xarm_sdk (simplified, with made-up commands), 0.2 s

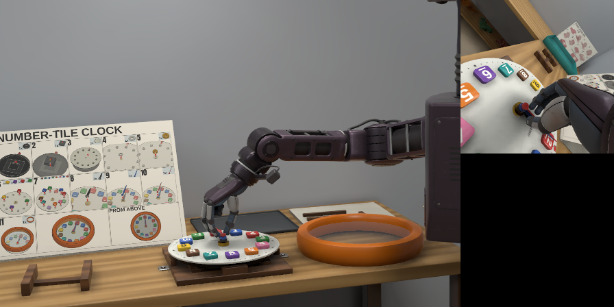R 577 -159 844, 9 -5 -99, 77 64 4, 10, tips 13 27 104, 20 50 105, 6 49 105, -8 34 54, -17 33 49. Base. Camera -86 1244 1276, 40 -90 -17, -91 -40 -4
arm.set_servo_cartesian([576.6, -158.7, 844.0, 177.8, 5.5, 129.8])
arm.set_gripper_position(103)
arm.move_thumb(12.9, 27.1, 104.4)
arm.move_index(20.3, 49.6, 104.9)
arm.move_middle(5.7, 49.4, 105.1)
arm.move_ring(-8.0, 33.6, 54.2)
arm.move_little(-17.5, 33.3, 48.8)
base.move(0.0, 0.0, 0.0)

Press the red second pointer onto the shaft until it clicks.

arm.set_servo_cartesian([576.7, -158.7, 844.0, 177.8, 5.5, 129.8])
arm.set_gripper_position(200)
arm.move_thumb(12.9, 23.4, 104.4)
arm.move_index(20.4, 54.4, 104.9)
arm.move_middle(5.6, 54.8, 105.1)
arm.move_ring(-8.0, 33.7, 54.6)
arm.move_little(-17.5, 33.3, 49.8)
base.move(0.2, 0.2, 0.0)
